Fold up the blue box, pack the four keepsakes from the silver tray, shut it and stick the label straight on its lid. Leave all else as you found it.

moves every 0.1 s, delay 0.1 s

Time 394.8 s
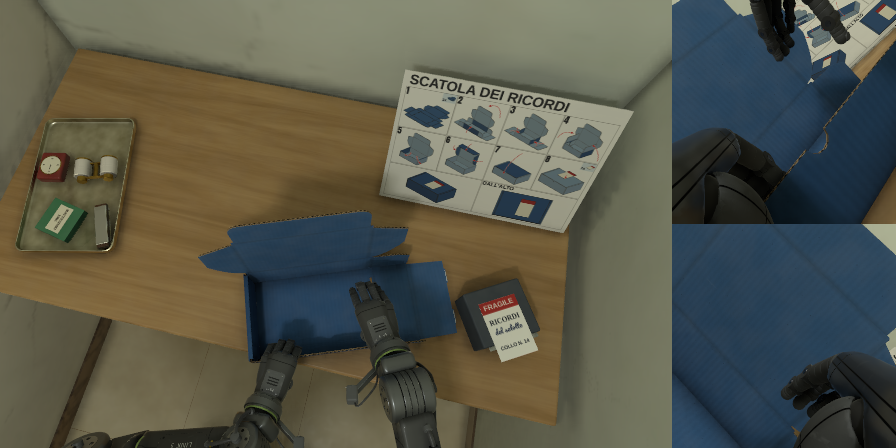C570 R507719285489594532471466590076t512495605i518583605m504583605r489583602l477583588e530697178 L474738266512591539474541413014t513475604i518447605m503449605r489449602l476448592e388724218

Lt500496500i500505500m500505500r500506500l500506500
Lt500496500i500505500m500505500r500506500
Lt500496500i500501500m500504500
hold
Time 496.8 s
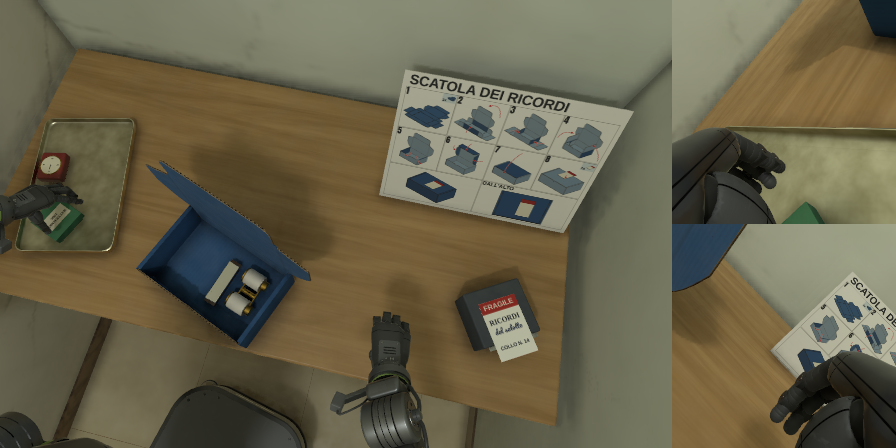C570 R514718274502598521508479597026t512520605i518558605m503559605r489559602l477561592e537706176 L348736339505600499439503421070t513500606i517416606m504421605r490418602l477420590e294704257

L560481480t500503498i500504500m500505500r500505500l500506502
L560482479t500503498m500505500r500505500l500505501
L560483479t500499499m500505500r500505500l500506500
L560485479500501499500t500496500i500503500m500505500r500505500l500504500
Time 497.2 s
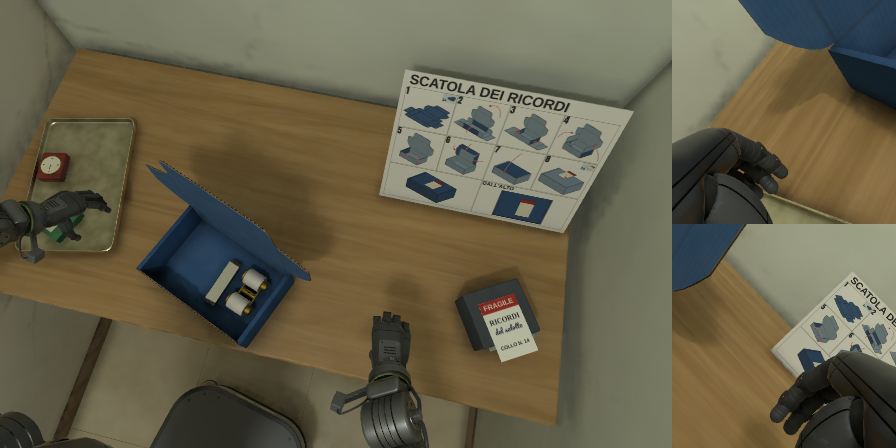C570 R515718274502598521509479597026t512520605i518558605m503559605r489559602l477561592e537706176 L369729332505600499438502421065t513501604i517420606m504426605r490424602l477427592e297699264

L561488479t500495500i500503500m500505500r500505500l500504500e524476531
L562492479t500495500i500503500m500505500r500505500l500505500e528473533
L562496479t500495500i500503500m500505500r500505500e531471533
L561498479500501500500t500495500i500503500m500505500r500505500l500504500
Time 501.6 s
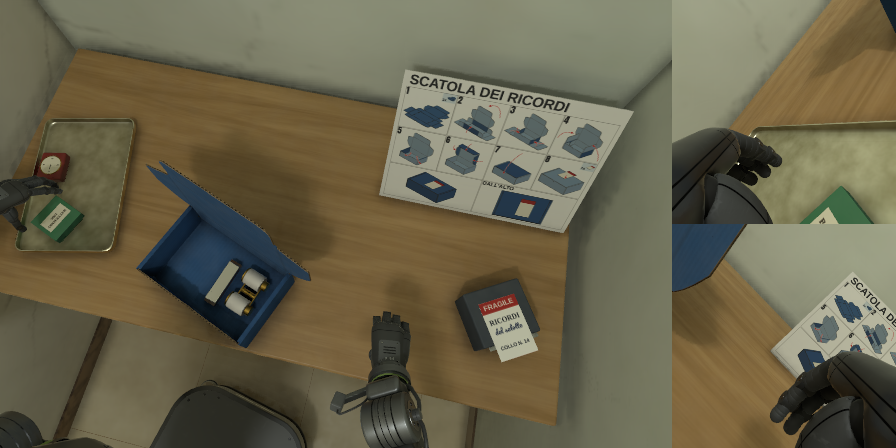C570 R514718274502598521508479597026t512520605i518558605m503559605r489559602l477561592e537706176 L338730341507599509441511420081t512513602i518408603m503407604r490407600l478414587e293707252

hold
hold
hold
L501517500496499501500
L501533500491499502500
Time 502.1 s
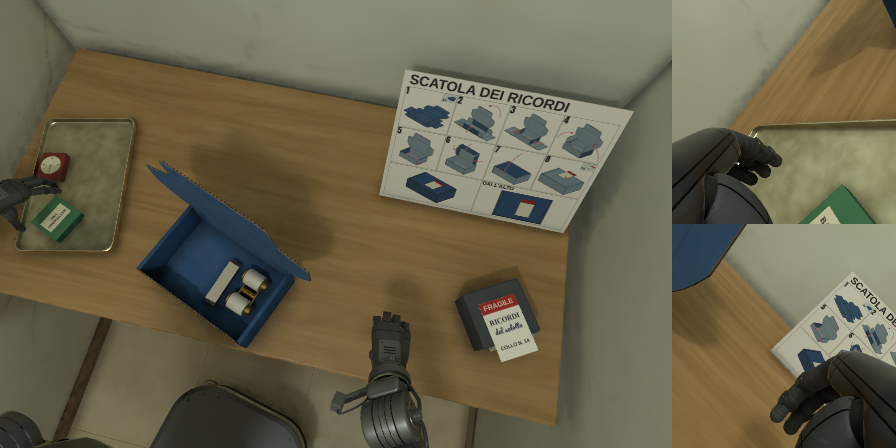C570 R514718274502598521508479597026t512520605i518558605m503559605r489559602l477561592e537706176 L338730341507599509441511420081t512513602i518408603m503407604r490407600l477414587e293707252

L501541500491499502500
L501536499494500502500e502502504
L500528499e501503502
L500521499
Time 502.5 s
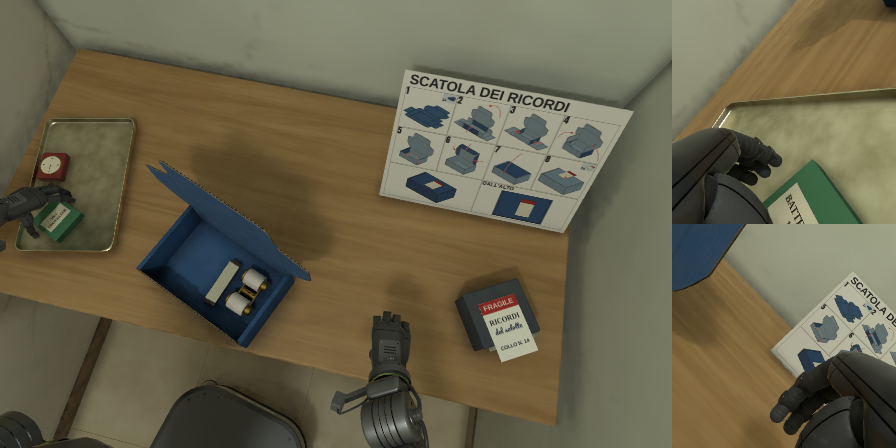C570 R515718274502598521508479597026t512520605i518558605m503559605r489559602l477561592e537706176 L338743341505600499442502419081t512513602i518408603m503407604r490407600l477414587e293706254

L500513499500500500500
Ll500498499
hold
hold
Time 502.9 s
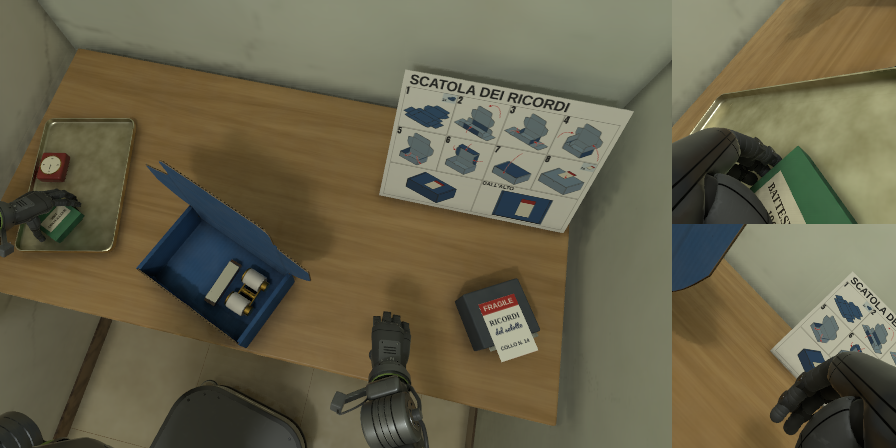C570 R515718274502598521508479597026t512520605i518558605m503559605r489559602l477561592e537706176 L338748341504600499442502419081t512513602i518408603m503407604r490407600l477413586e293706254

Ll499498498
Ll499497498
Lt500495502i500504502m500506501r500504502l499504502
Ll500504503
Li500504502r500504501
Li500504501m500505501r500505500
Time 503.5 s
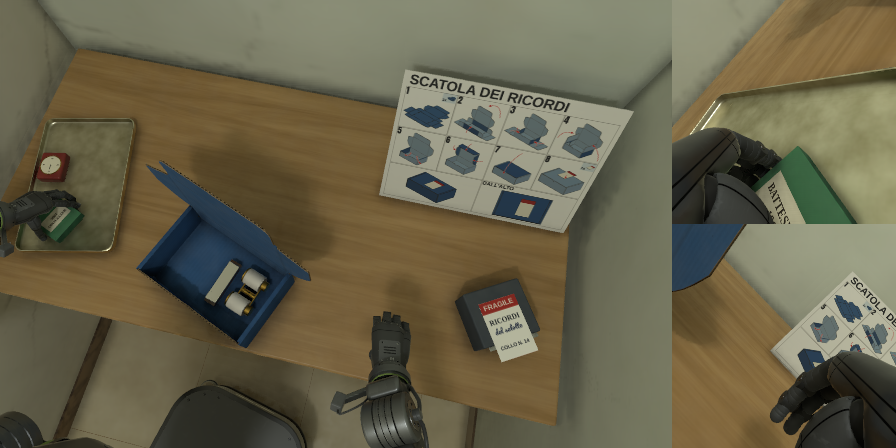C570 R515718274502598521508479597026t512520605i518558605m503559605r489559602l477561592e537706176 L338748341504600499442502419081t513509603i518411604m503412605r490410602l477416588e293706254

Lt500498501r500505500
Li500498499r500504500l500498499
Lt500489502i500507502m500503500r500505500l500502501
Lt501473503i499516503m500507500l500503502
Lt501463501i499522503m500510500r500506501
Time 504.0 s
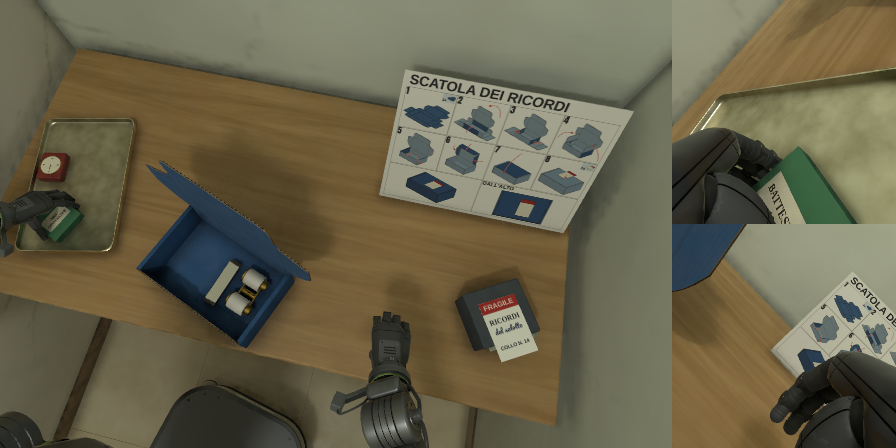C570 R515718274502598521508479597026t512520605i518558605m503559605r489559602l477561592e537706176 L338747340504600499442502419081t513508604i518413605m503416605r490416602l477416588e293706254

Lt500470501i499518503r500506501
Lt500472502i500518501m500512500l500504502
Lt500477502i500516501m501510500r500505501l500503501
Lt499480502i500514501l500502501
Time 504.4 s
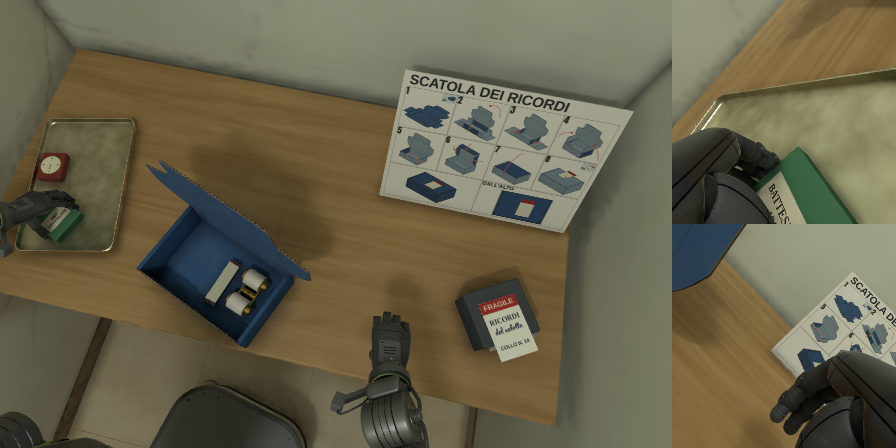C570 R515718274502598521508479597026t512520605i518558605m503559605r489559602l477561592e537706176 L338747341505600499442502419076t513506605i517417605m503417605r489417602l477420590e293706254

Lt499482503i500509501m500506500r500503500
Lt498487502i500505501m500505500r500501500
Lt498490502i500504501m500504500
Lt498492502i500503501l500501500
Lt499481503i500509502m500506500r500503500
Lt500473503i500514502m500508500r500504501
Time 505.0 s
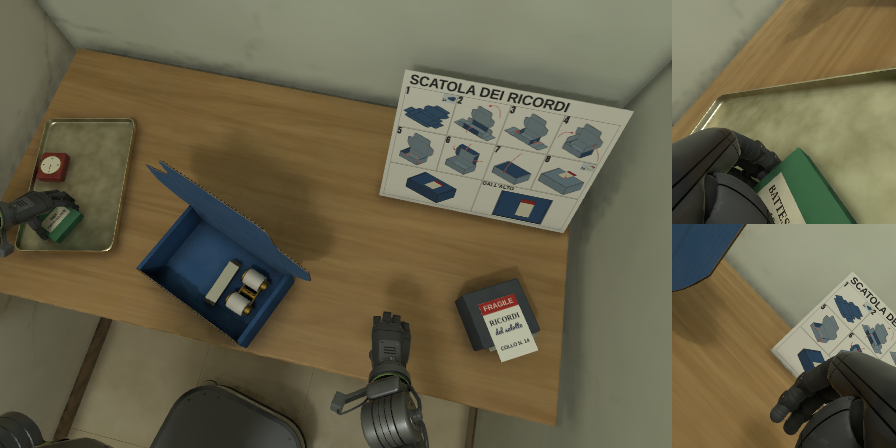C570 R515718274502598521508479597026t512520605i518558605m503559605r489559602l477561592e537706176 L338747341504600499442502419079t512508604i518416605m503417605r489417602l477421590e293706254

Lt500474503i500512501l499499500
L500499499t499478503i500511501
L500497499t499481503i500510501m501507500r501503500
L500494499t499484502i500509501r501502500
L500490499t499486502i500507501m500506500
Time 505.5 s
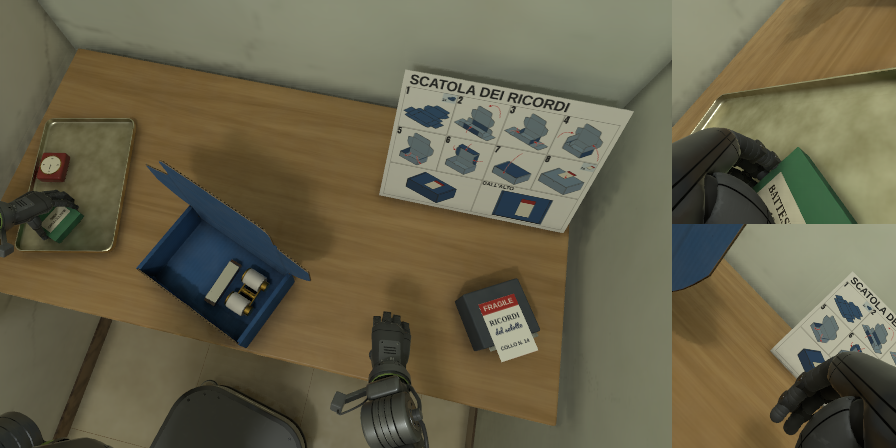C570 R515718274502598521508479597026t512520605i518558605m503559605r489559602l477561592e537706176 L338747340504600499442502419077t513507604i518417605m503417605r489417602l477421590e293706254

L500487499t499488502i500506501m500505500r500502500l500502501
L500485499t499479503i500510502m500507500
L500484499t499484503i500508502m500506500
L500485499t500489502i500506501m500505500
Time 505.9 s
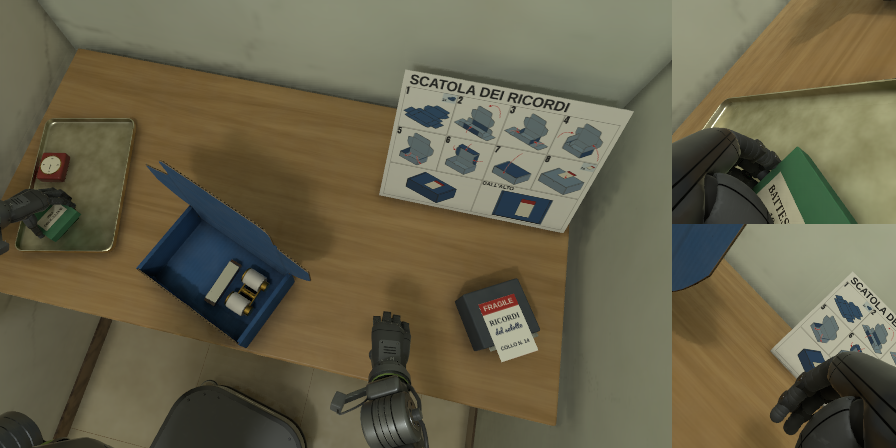C570 R514718274502598521508479597026t512520605i518558605m503559605r489559602l477561592e537706176 L338744340504600499442502419077t512507604i518417605m503417605r490417602l477422591e293706254

L500488499t500491502i500506501m500505500
Lt500489502l500499500
hold
Lt499490502i500505501m500504500
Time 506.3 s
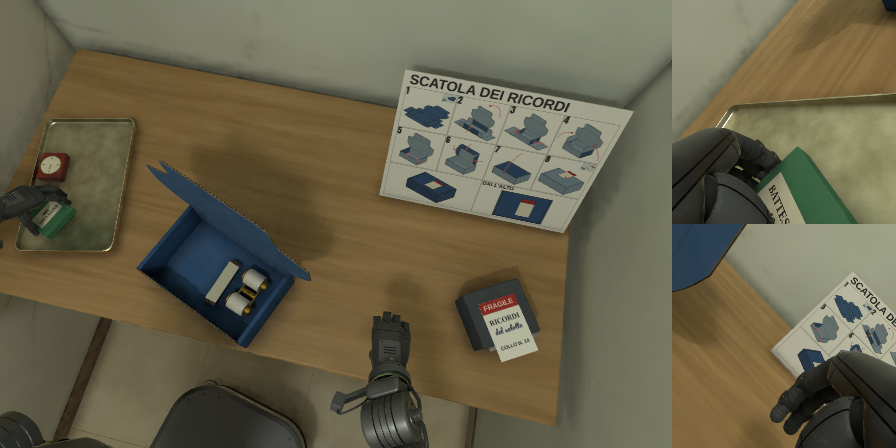C570 R515718274502598521508479597026t512520605i518558605m503559605r489559602l477561592e537706176 L338740340504600499442502419078t513508604i518417605m503417605r490417602l477422591e293705255

Lt499492502i500504501
Lt499493502i500503501
L506496497t500494502
L517491494t500489502i500505501
L528486491t500480503i500509501m500506500
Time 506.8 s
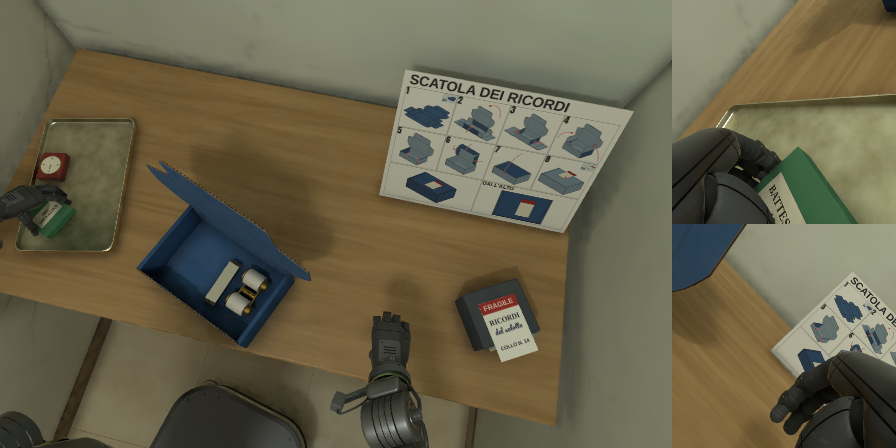C570 R514718274502598521508479597026t512520605i518558605m503559605r489559602l477561592e537706176 L338739340504600499442502419080t512509604i518416605m503417605r490417602l477422591e293705255

L535484489t500469503i500515502m500509500r500504501
L541484487t500473503i500514502
L547484485t500481503i500511502m500508501l499500500
L552484483t499486502i500509501m500507500r500503500
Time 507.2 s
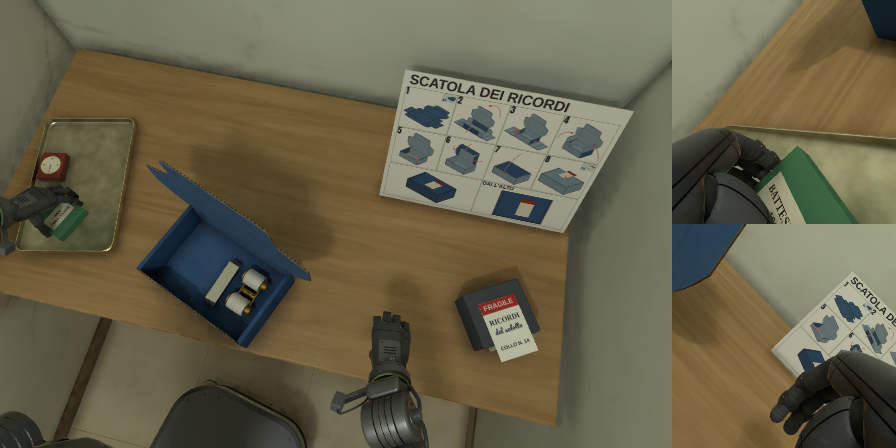C570 R515718274502598521508479597026t512520605i518558605m503559605r489559602l477561592e537706176 L349735337504600499442502419076t513506605i518416605m503417605r490417602l477422591e294704257

L555484482t499487502i500508501r500502500l500501500
L556484482t499486502m500506500l500499500
L556485482500501499500t499481503i500509502m500507500r500503500
L556487482t499479503i500510502
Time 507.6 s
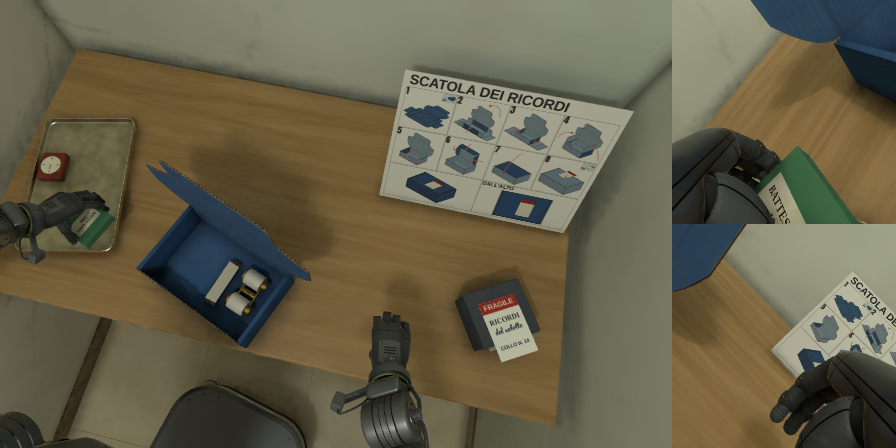C570 R515718274502598521509479597026t512520605i518558605m503559605r489559602l477561592e537706176 L368729332504600499442501419077t513507604i518417605m503418605r490418602l477424591e297699264

L556490482t499485502i500507501m500506500r500502500e522477529
L556493482t499488502i500506501m500505500e525474530
L556495482t500489502r500503501
L556498482t500491502i500505501
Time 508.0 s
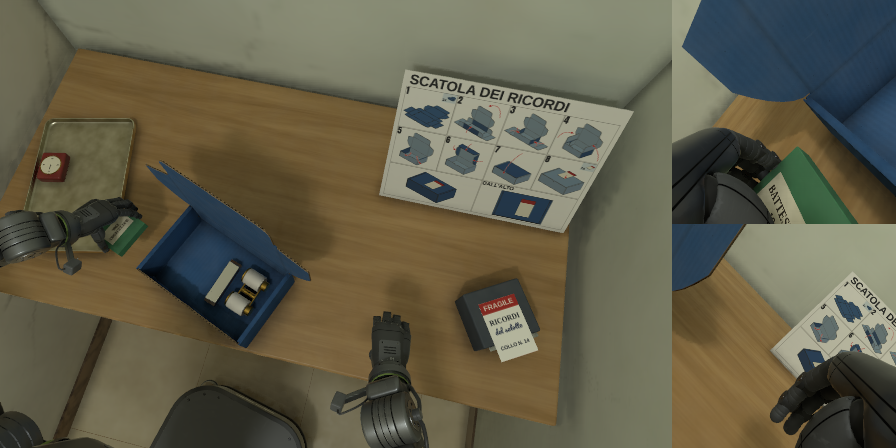C570 R515718274502598521509479597026t512520605i518558605m503559605r489559602l477561592e537706176 L387726326504600499441502419077t512506604i518416605m503417605r490417602l477423591e305692274

L557499481t500493502i500504501m500504500r500502500
L557500482t499494501r500501500
L556501482500501499500i500503500m500503500e546476528
L548510484t499489502i500504501m500504500
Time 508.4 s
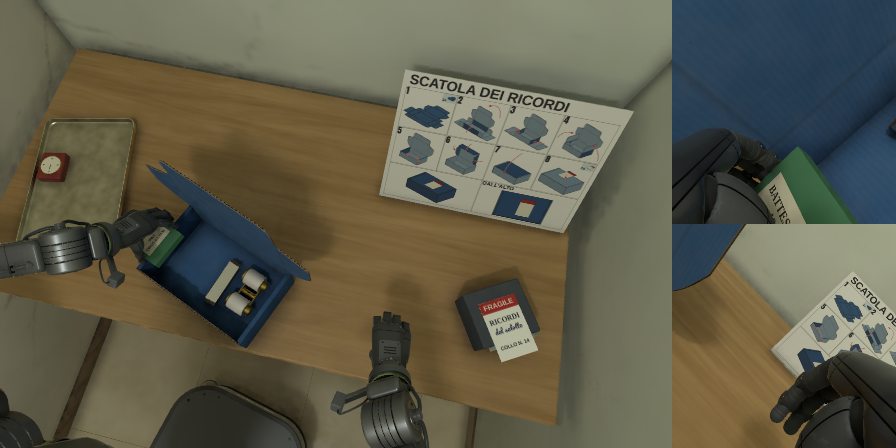C570 R515718274502598520509479597026t512520605i518558605m503559605r489559602l477561592e537706176 L407726321504600499442502419079t513508604i518416605m503417605r490418602l477423591e317683285

L534524489i500504501
L518537494t500493502i500503501
L507545497t500496501m500503500
L501544499t500496501i500502500
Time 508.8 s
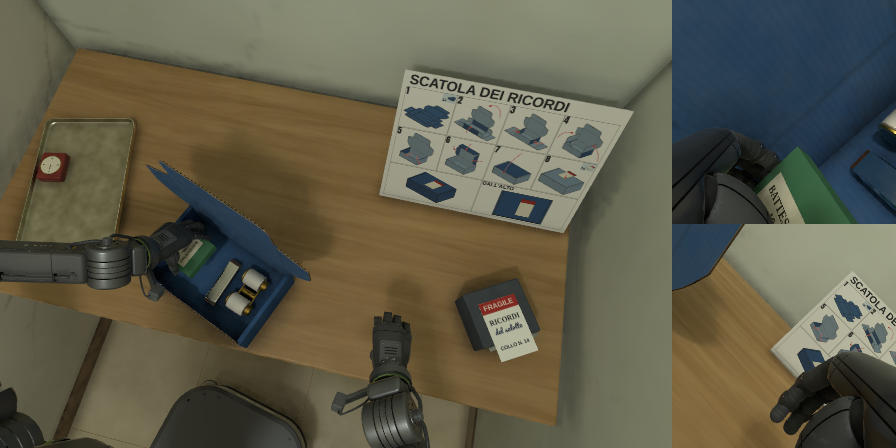C570 R515718274502598521509479597026t512520605i518558605m503559605r489559602l477561592e537706176 L421732317504600499441502419078t512507604i518416605m503417605r490417602l477423591e329680293

L499538499t500492502i500503501
L498528499t500491502
L498517499t500493502
L499508500t500491502i500505501m500504500
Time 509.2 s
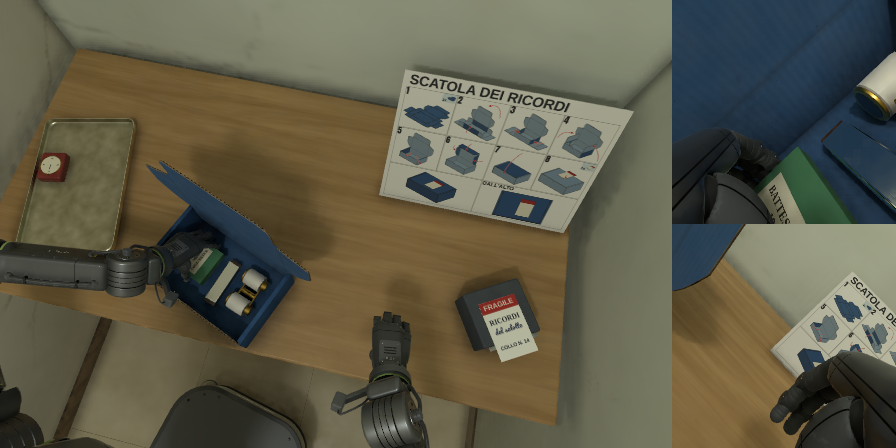C570 R515718274502598521509479597026t512520605i518558605m503559605r489559602l477561592e537706176 L422746316505600499441502419079t513508604i518416605m503417605r490417602l477423591e331686295

Lt499488503i500506501e503499501
Lt499483503i500508501m500506500r500502500
hold
Lt500475503i500511501m500508500r501503500
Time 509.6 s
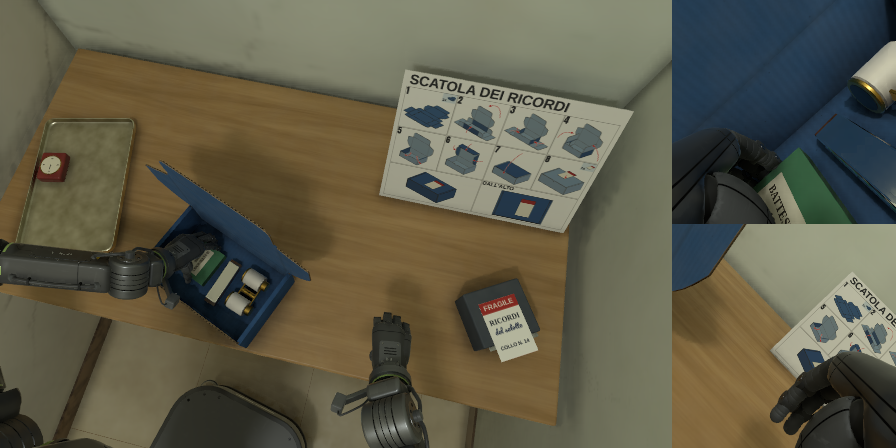C570 R515718274502598521508479597026t512520605i518558605m503559605r489559602l477561592e537706176 L422748316505600499441502419079t512508604i518416605m503417605r490417602l477422591e331687295

Lr501504501l500501500
Lt500489502i500505501m500504500r500502500
Lt500501500i500499500m500500501r499500500l499500500
Lt500502499m500499500r500499500l500498499
Lt500502499i500498500m500498500r500498500
Li500498500m500497499r500497500l500497499
Lt500502500i500497500m500497500r500496500l499496498
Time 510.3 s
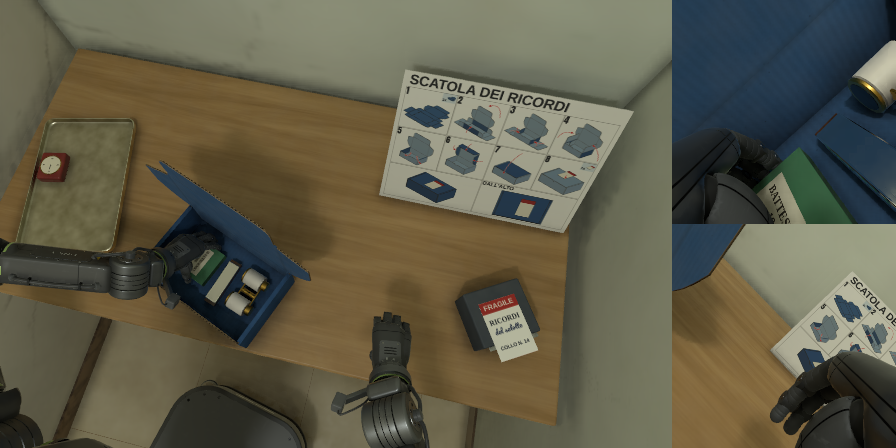C570 R515718274502598521508479597026t512520605i518558605m503559605r489559602l477561592e537706176 L422748316505600500441503419081t513510603i518415605m503416605r490416602l478423591e332686295

L499502499t500506497i500493497m500492498r500491498l499490495
Lt500504499m500493499l498485491
Lt500502499i500497498r500495499l499487492
Lm500496499l499494496
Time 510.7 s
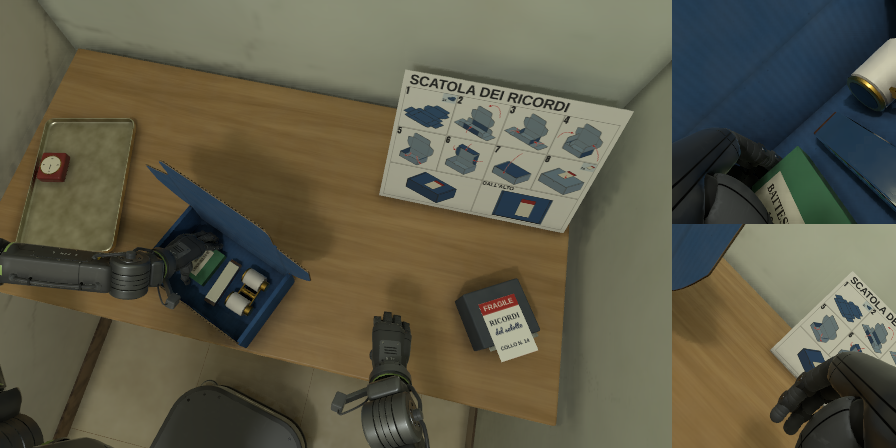C570 R515718274502598521509479597026t512520605i518558605m503559605r489559602l477561592e537706176 L422748316505600499441502419081t513514602i518410604m503409604r490408601l477414587e332687295

Li499497498
Li499497497m501499499l500501500
Li500496497m500501500
Li500498498
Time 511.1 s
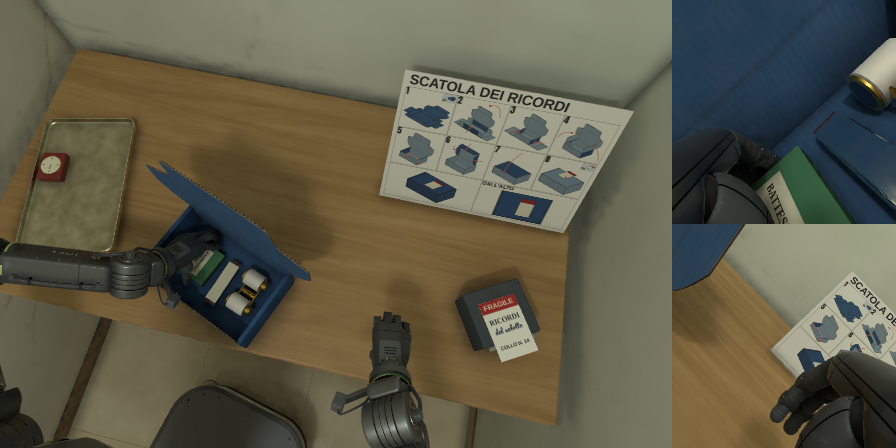C570 R515718274502598521509479597026t512520605i518558605m503559605r489559602l477561592e537706175 L422748316505600499441502419081t513514602i517409603m503406603r490407601l477411585e331687295

L499491499i500499500l500499499
L499477499i500501501
L499461499501500499500
L499448499503500496500l499499499e489481490
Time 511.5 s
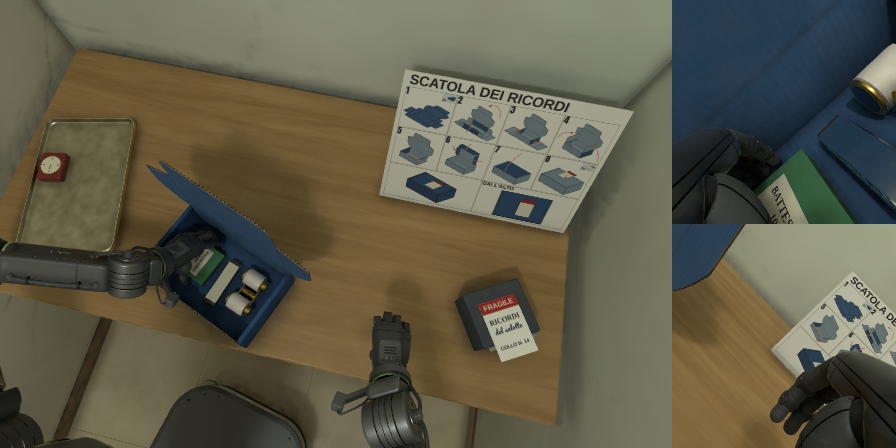C570 R515718274502598521508479597026t512520605i518558605m503559605r489559602l477561592e537706175 L421746316505600499441502419081t513514602i517407602m503407603r490407601l478413586e331686295

L493445502505499493500
L481449509506497491500
L467462518506494492500l499497498
L455479526504492496500
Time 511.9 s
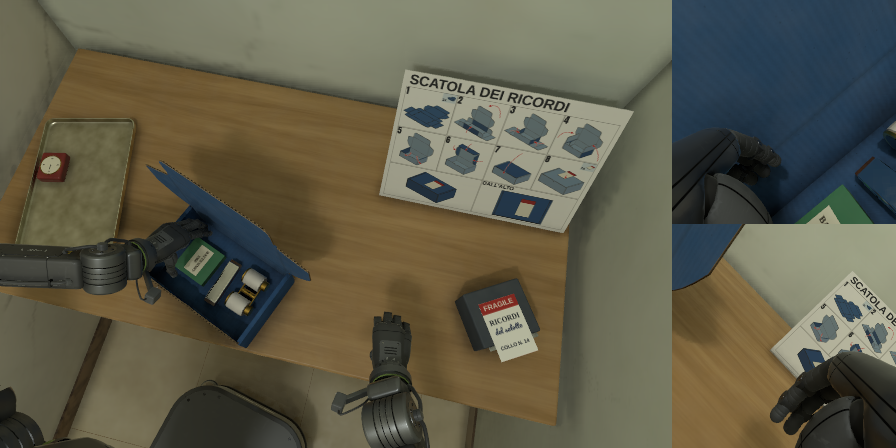C570 R515718274502598521509479597026t512520605i518558605m503559605r489559602l477561592e537706176 L420728318512599504442510419081t513514602i517408602m503407603r490407601l477414587e325681290

L448492531503490499500
L445500533502490501500
L445501533501489501500
L445501534501489502500
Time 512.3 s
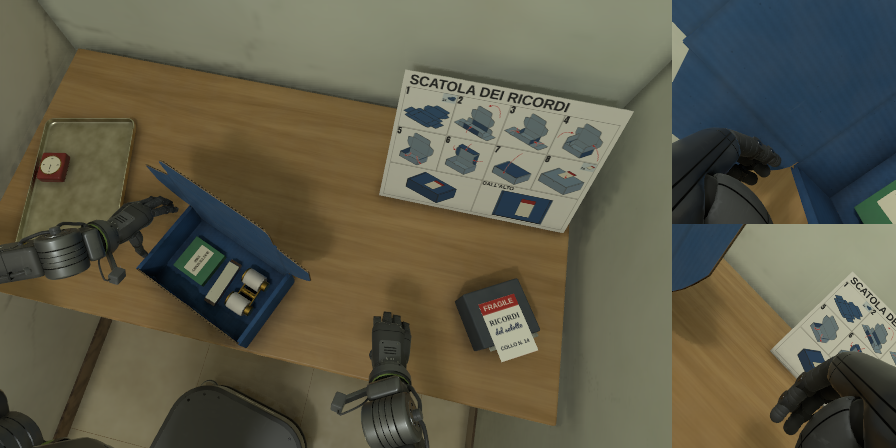C570 R515718274502598521508479597026t512520605i518558605m503559605r489559602l477561592e537706176 L403723328515598510452516414081t513514602i517408602m503407603r490407601l477414587e312687282

L445501533501489502500
L445501533502489502500
L444501533502489502500
L445500533502489502500
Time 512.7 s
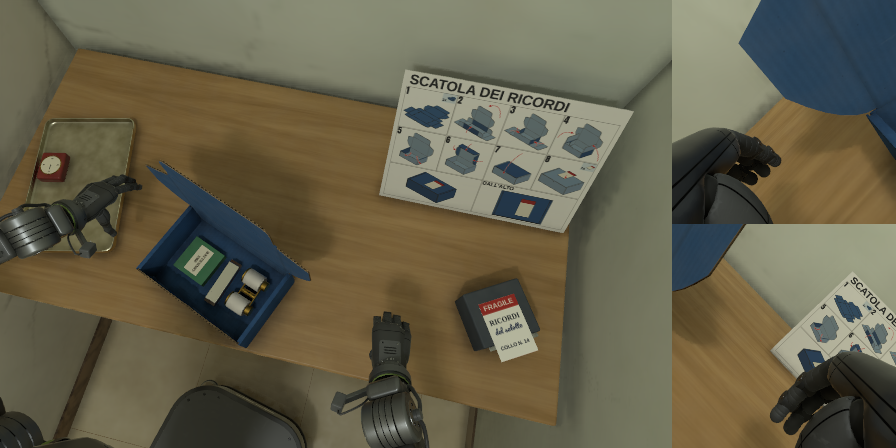C570 R515718274502598521508479597026t512520605i518558605m503559605r489559602l477561592e537706176 L384723339512599512463516409081t513514602i517408602m503407603r490407601l477414586e305692275

L445501533502489502500l500498499
L445501534502489502500
L445500534502489502500
L445500534502489502500l499498498
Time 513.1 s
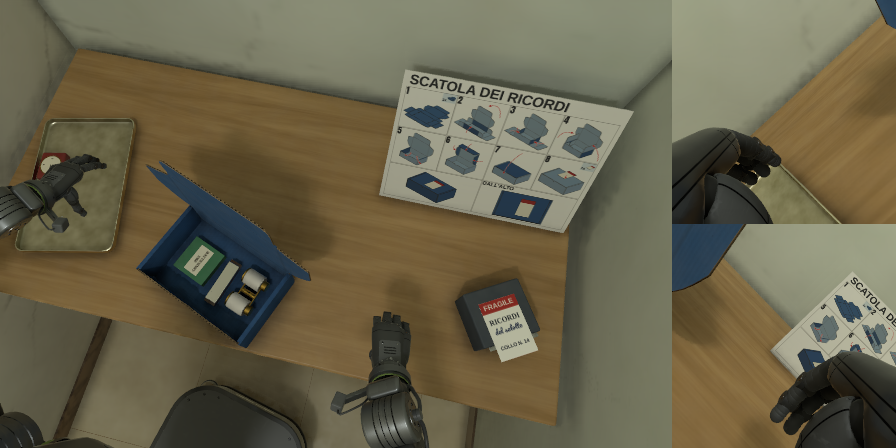C570 R515718274502598521508479597026t512520605i518558605m503559605r489559602l477561592e537706176 L365724351508599515474517405081t513514602i517408602m503407603r490407601l477412586e301696270

L446500533502489502500l499497498
L446500533502489502500l499497498
L446500533502489502500
Re501500501 L446501534502489502500l499497498e505493507
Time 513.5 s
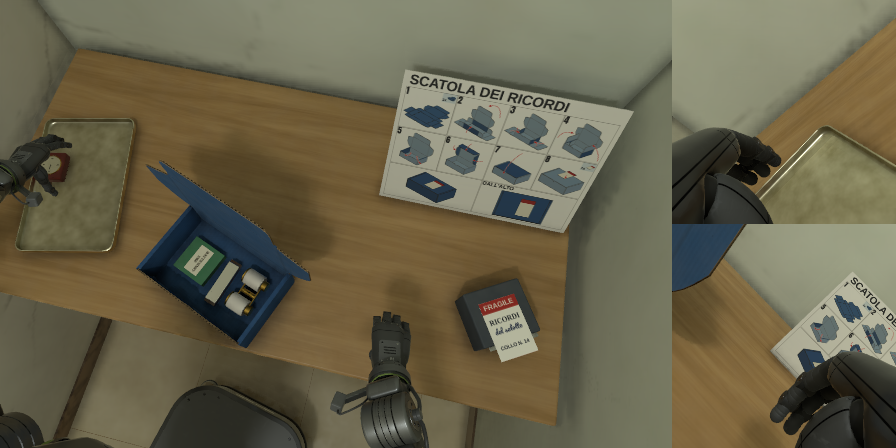C570 R515718274502598521508479597026t512520605i518558605m503559605r489559602l477561592e537706176 L345724363504598517486518403081t513514602i517408602m503407603r490407601l477411585e301696269

L456500528502491501500
L473498516
L489498506502498501500
hold
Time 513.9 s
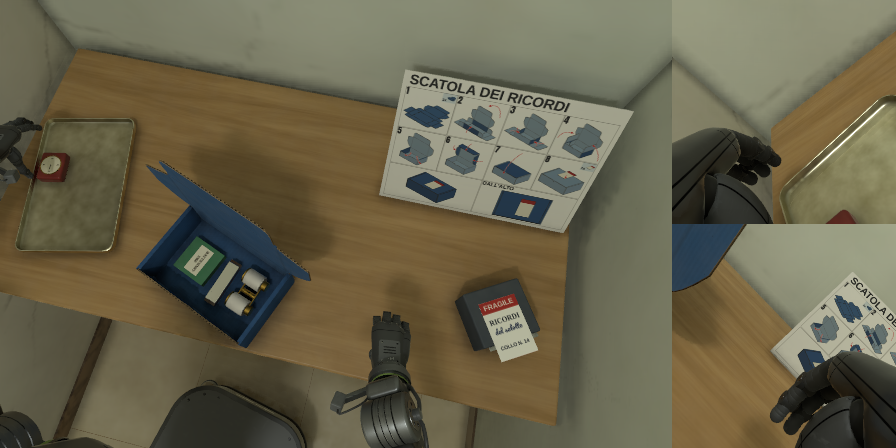C570 R514718274502598521508479597026t512520605i518558605m503559605r489559602l477561592e537706176 L329725373502598518497519402081t513514602i517408602m503407603r490407601l476408583e302695271

hold
hold
hold
hold
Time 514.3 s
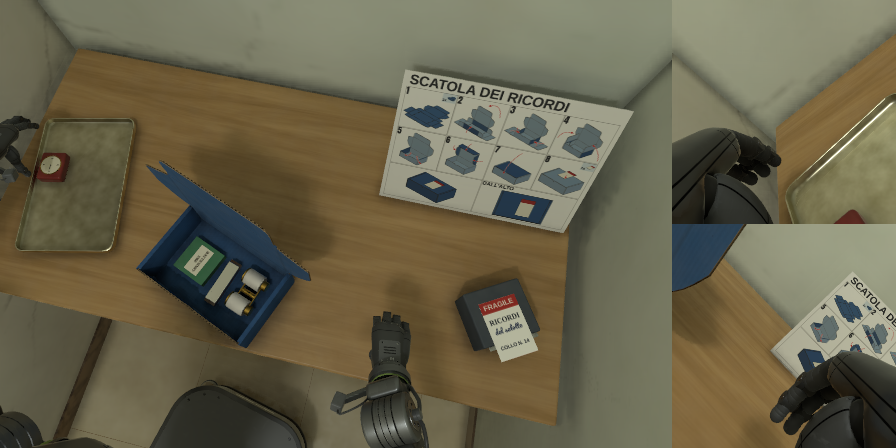C570 R514718274502598521508479597026t512520605i518558605m503559605r489559602l477561592e537706176 L329725373501598520497520402081t513514602i517408602m503407603r490407601l476408583e302695271

L501499499
hold
L501499499
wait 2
L501511500493499499500
L502524501486498497500
L503534501483498497500
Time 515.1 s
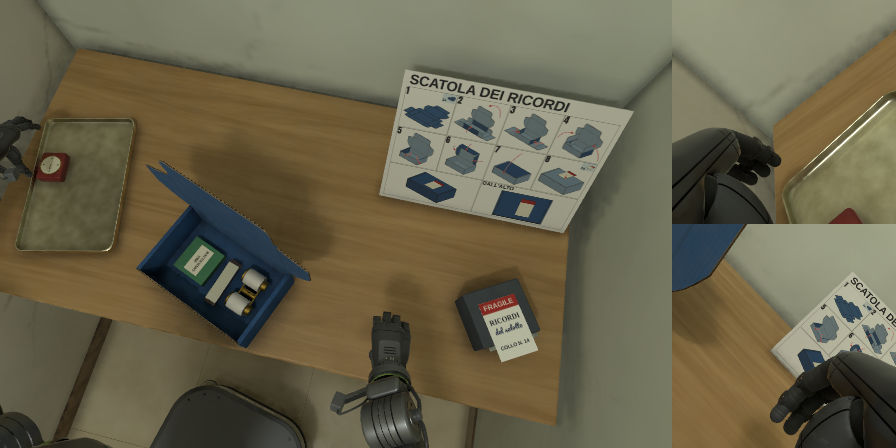C570 R514718274502598521508479597026t512520605i518558605m503559605r489559602l477561592e537706176 L329727373501599516497516401081t513514602i517408602m503407603r490407601l476408583e302694272

L503537501485499497500
L502535500490499498500
L500532499
L500525499
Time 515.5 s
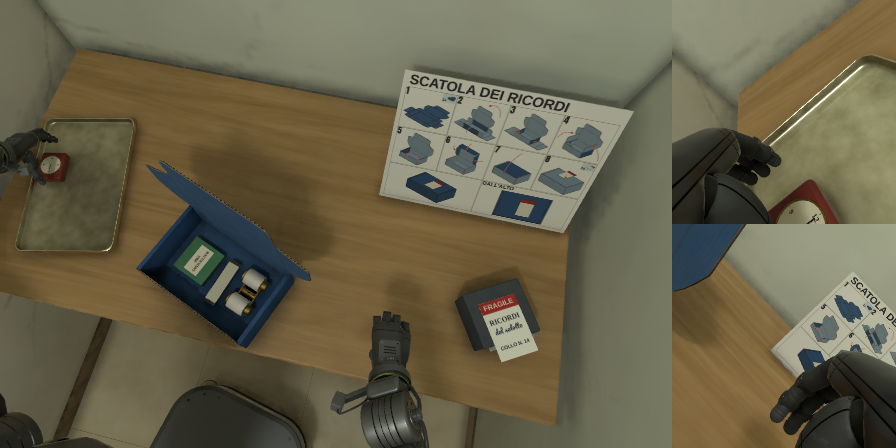C570 R515718274502598521508479597026t512520605i518558605m503559605r489559602l477561592e537706176 L330739373505600499499499400081t513514602i517408602m503407603r490407601l476408583e307694278

L500518499
L500510499
L500504499
hold
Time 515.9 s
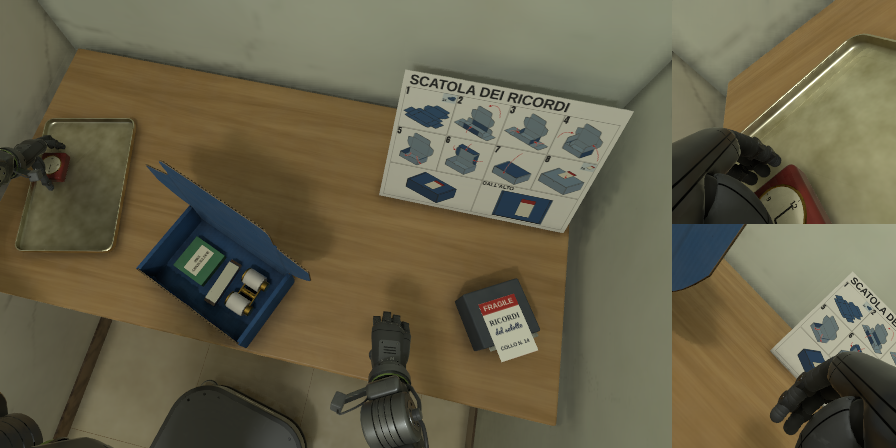C570 R514718274502598521508479597026t512520605i518558605m503559605r489559602l477561592e537706176 L330746373505600499499499400081t513514602i517408602m503407603r490407601l476408583e308695278

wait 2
Lt500494503i500505503m500505502r500507501l501507504
Lt500489503i500510503m500511502r500512501l501511507
Lt500488503i500511503m500511502r500511501l500511506
Li500508501m500506500l500504502
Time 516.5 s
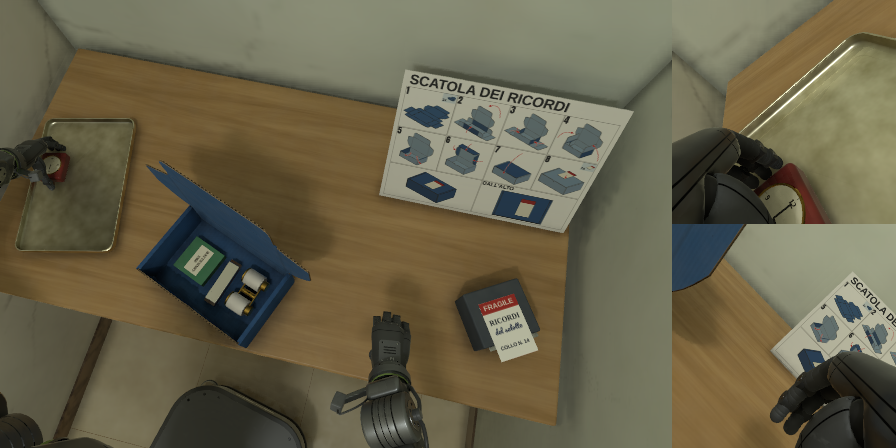C570 R515718274502598521508479597026t512520605i518558605m503559605r489559602l477561592e537706176 L330746373505600499500499400081t513509603i517412604m503412605r490413602l477415587e308695278

Li500505500m500505500r500505500l500502501
Lt500499500i501500500m501500500
Lt500489501i500505501m500503500r500504500l500503501
Lt501473499i500512501m500506500r500504501
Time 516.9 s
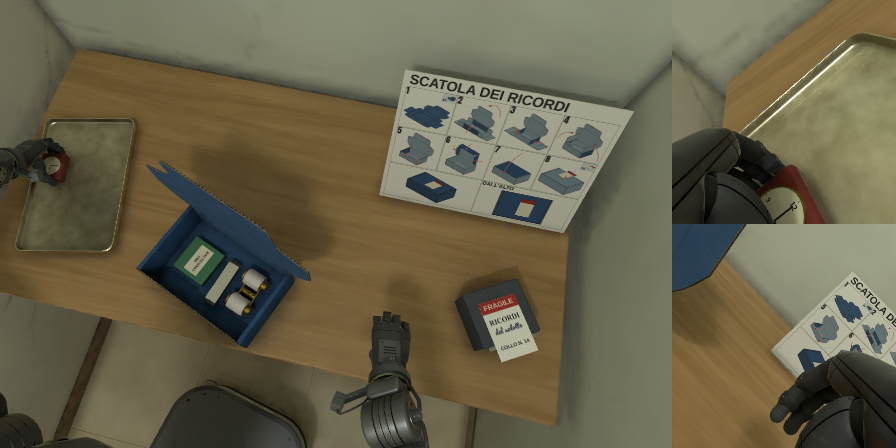C570 R514718274502598521508479597026t512520605i518558605m503559605r489559602l477561592e537706176 L330746373505600499500499400070t513502605i518420605m503419605r490421602l477420590e308695278

Lt502460495i499520501m500510500r500506501
Li499520500m500510500r500507501
Lt500463494i500521500m500511500l500503501
Lm500511499r501506500
